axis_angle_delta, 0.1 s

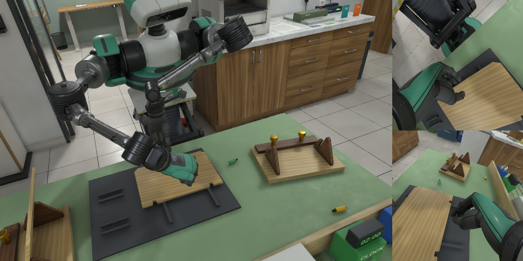R 567 -119 119, -35 3 -94, 24 97 -6, 0, tips 16 42 124, 24 50 125, 6 50 125, -10 41 61, -22 41 55. L 358 -99 73, 61 -5 -79, 79 -6 61, 27, tips 15 -26 125, 21 -68 125, 4 -68 126, -12 -68 122, -28 -70 109. Base. Camera 1137 -276 665, -78 29 -55, 40 91 -8

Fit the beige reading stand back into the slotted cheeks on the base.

right position: 0.4 -0.1 -3.8; rotation: 0.43 -0.90 0.02 0.2; gripper: 0.1; thumb: 0.0 0.2 -0.1; index: -0.1 -0.2 -0.1; middle: 0.1 -0.2 -0.1; ring: 0.0 0.0 0.0; little: 0.1 0.0 -0.1
left position: 0.0 -0.1 -0.1; rotation: 0.68 -0.73 0.03 0.1; gripper: 2.7; thumb: 0.0 0.0 0.0; index: 0.0 0.0 0.0; middle: 0.0 0.0 0.0; ring: 0.0 0.0 0.0; little: 0.0 0.0 0.0
base: 0.0 0.0 0.0
